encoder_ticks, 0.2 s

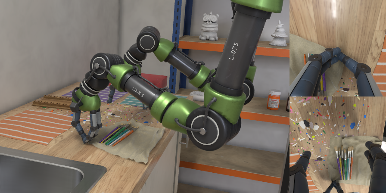R joints -18 -1 124 -13 -86 -162, 474 -121 993, -2 0 -100, -100 7 2, 126, tips 0 -72 146, 12 70 147, -12 70 147. L joints -18 4 107 -10 -73 -166, 526 91 932, -2 0 -100, 100 -7 -2, 0, tips 0 6 146, 12 -2 148, -12 -4 148. Torso joints 697. Base. Camera 86 950 1330, 28 -92 -27, -95 -30 5
1847,2040,3455,1895,1069,208,126,0,-72,146,12,70,147,-12,70,147,1839,2095,3267,1939,1214,159,0,0,6,146,12,-2,148,-12,-4,148,697,0,0,2048

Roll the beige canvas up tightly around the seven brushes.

1851,2037,3446,1897,1081,208,107,0,-61,145,12,60,147,-12,60,147,1839,2095,3267,1939,1214,159,0,0,-12,137,12,13,140,-12,11,140,697,0,0,2048
